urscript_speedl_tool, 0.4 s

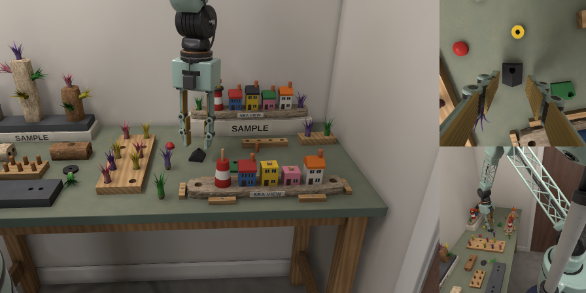R -71 477 961, -3 100 -6, 95 0 -32, 51. Base. Camera 544, 0 46 89, 100 1 0

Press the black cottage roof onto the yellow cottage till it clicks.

speedl(in_tool([0.002, -0.001, 0.019, -0.01, 0.13, -0.19]), a=5)
rq_move(180)
set_base([0.000, 0.000, 0.000])
